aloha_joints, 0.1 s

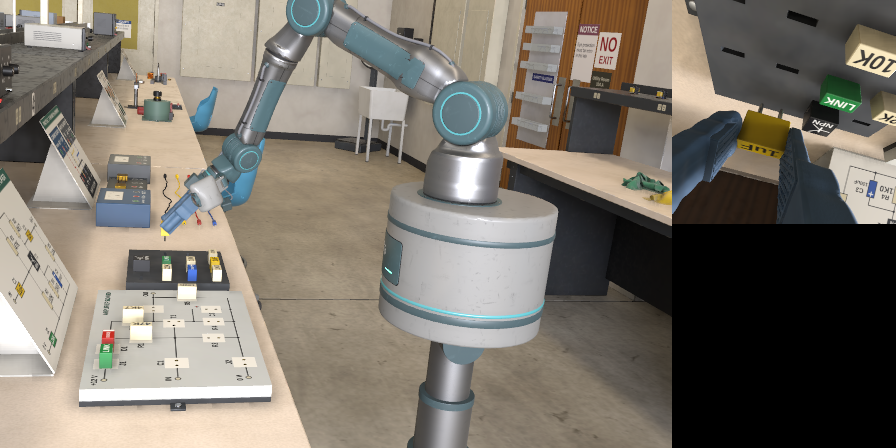R joints 36 60 99 -66 -28 30, 640 -304 115, 66 6 -75, -10 100 0, 37. Torso joints 422. Base. Camera 498 1468 597, -14 -96 -24, -99 12 9
[0.620, 1.043, 1.722, -1.155, -0.493, 0.523, 0.41, 0.422, 0.000, 0.000, 0.000]

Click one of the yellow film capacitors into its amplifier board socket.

[0.524, 0.993, 1.852, -0.923, -0.509, 0.357, 0.30, 0.422, 0.000, 0.000, 0.000]
